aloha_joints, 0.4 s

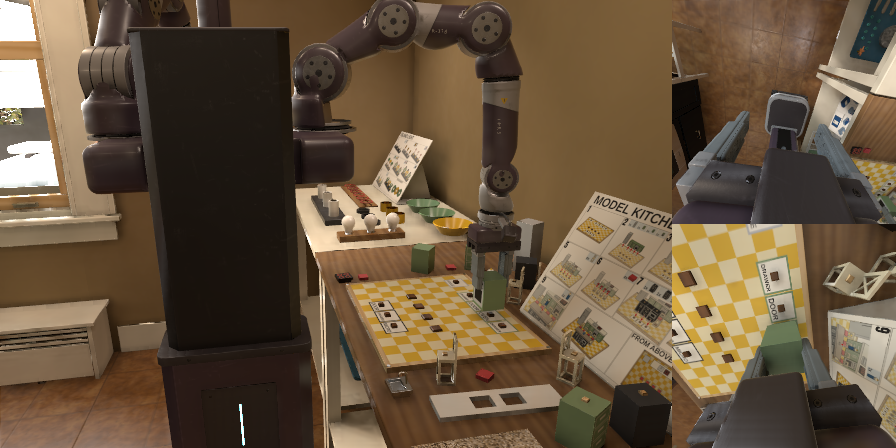R joints 106 58 25 94 1 4 -107, -36 -521 90, 0 1 -100, 0 -100 -1, 47. L joints -13 33 25 93 0 29 13, 451 98 256, 0 0 -100, 0 -100 0, 94. Torso joints 911. Base. Camera -904 -56 493, 95 -15 -28, -16 -99 -2
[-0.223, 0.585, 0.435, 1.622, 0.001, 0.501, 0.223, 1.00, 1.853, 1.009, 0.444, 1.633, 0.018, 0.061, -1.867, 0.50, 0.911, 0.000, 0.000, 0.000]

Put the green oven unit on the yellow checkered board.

[-0.224, 0.585, 0.435, 1.622, -0.001, 0.501, 0.224, 1.00, 1.860, 1.043, 0.440, 1.599, 0.001, 0.067, -1.866, 0.38, 0.911, 0.000, 0.000, 0.000]
